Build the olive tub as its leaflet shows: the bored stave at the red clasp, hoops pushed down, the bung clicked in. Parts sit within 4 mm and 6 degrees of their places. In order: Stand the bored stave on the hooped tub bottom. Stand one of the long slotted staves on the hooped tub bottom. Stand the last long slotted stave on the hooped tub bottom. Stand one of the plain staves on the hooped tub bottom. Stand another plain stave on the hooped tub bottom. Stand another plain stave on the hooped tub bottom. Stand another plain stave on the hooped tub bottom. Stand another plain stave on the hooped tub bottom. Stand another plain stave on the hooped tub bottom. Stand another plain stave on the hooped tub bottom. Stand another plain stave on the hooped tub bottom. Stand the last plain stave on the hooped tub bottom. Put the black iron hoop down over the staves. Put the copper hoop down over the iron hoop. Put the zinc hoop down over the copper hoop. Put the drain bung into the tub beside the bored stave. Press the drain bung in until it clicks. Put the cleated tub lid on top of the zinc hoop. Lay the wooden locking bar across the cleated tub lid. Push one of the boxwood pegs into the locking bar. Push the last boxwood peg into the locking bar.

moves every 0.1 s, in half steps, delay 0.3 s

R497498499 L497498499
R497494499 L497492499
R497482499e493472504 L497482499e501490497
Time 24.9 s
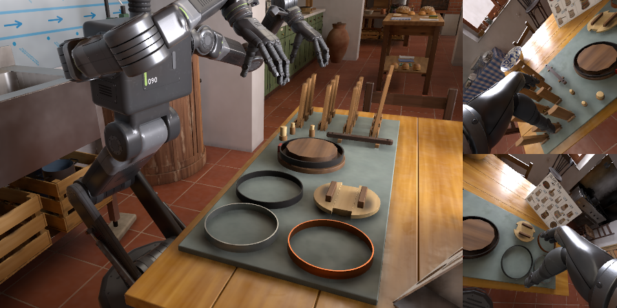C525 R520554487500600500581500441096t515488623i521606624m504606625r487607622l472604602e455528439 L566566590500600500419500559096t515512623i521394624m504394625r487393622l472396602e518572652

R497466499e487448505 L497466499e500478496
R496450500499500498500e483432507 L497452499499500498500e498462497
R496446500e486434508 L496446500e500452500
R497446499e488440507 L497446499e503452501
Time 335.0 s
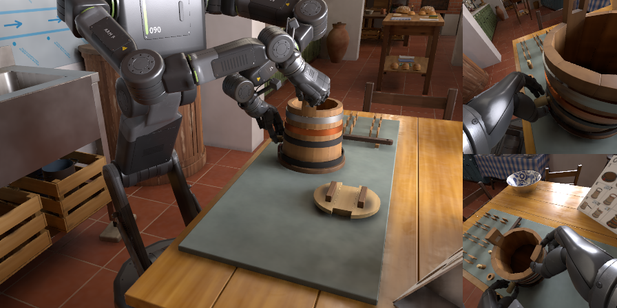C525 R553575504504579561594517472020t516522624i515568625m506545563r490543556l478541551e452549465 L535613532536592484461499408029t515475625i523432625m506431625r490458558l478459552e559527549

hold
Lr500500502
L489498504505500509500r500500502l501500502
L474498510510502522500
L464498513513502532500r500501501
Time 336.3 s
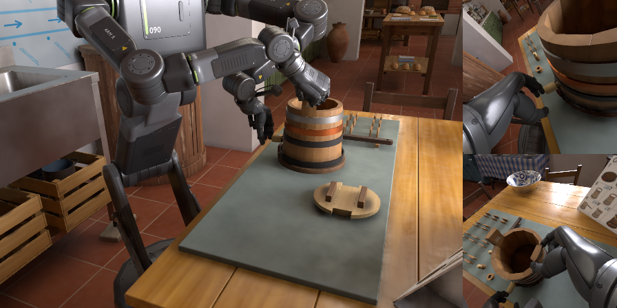C525 R553575504504579561594517472020t516522624i515568625m506545563r490543556l478541551e452549465 L526613531513599494460500408031t515476625i524431625m506431626r490460566l479460559e559528549

L519498489
L524498486
L530498483
L531498483
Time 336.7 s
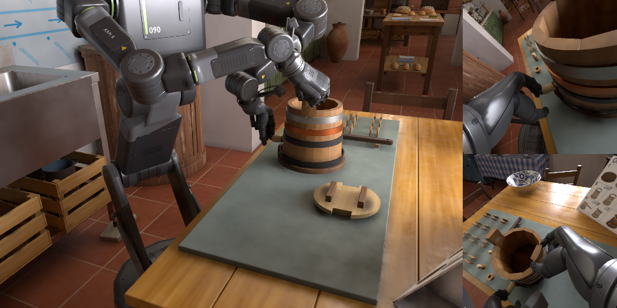C525 R553575504504579561594517472020t515522624i515568625m506545563r490543556l478541551e452549465 L527613530512599495460500408030t515476625i522431625m506431626r490460566l479460559e559527550

Rt500528490i505471490
L512496489i505503500
L495496496
L485498502i505504500
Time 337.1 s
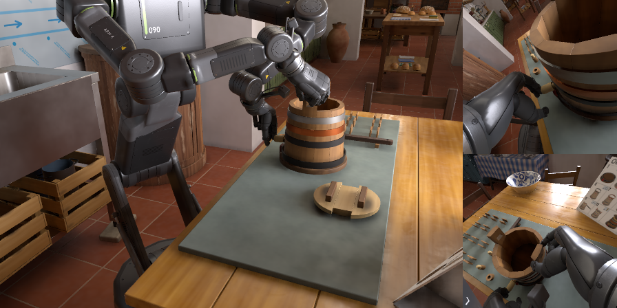C525 R553575504505579561594517471019t516524624i515570625m506545563r490543556l478541551e452549465 L529613530511599495461500408032t515476625i520428625m506431626r490460566l479460559e560527551

Rt501523491i500480492 L474500510i504504500
Rt501524491i499486495 L474498510i500501500
Li499499500
Li498498500
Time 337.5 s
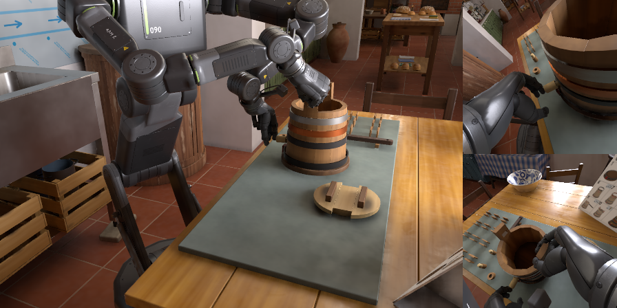C525 R554576505503579561594518472003t515532622i520555621m507545563r490543556l478541551e453549465 L528613530513599494460499408030t515476625i525431626m506431626r490460566l479460559e559527550

Rt502522492 L497498499
Rt502518494i500489496
Rt502516495i500491497
Rt502514496i500493498
Rt502513496i500494498 L495498498
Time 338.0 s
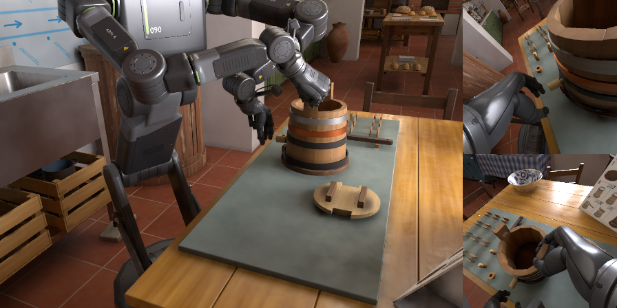C525 R554576505502579561595518473004t514532622i518557623m507545563r490543556l478541551e453549465 L525613531513599494460500408030t515476625i524431626m506431626r490460566l479460559e558528549

Rt502512497
Rt502511497i499494499
hold
Ri499493498 L497498499
Rt501508498i500494498 Le500492496
R496498493t500503499i500497499
R496494497t500499500i501500500
R497492502t500499500i500501500
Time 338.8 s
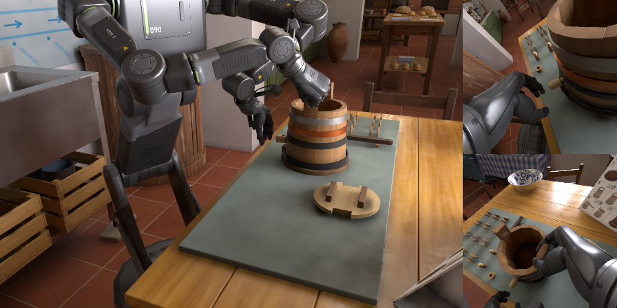C525 R553576505502579561595518473006t515532623i517560624m507545563r490543556l478541551e453549465 L525613531513599494460500408031t515476625i524430626m506431626r490460566l479460559e558528549

R497490504t500498500i500502500
R497492504t500498500i500502500
Rt500494500i500506500m500500502r500499501l500499501
Rt500489501i499513501m500499505r500499502l501498503
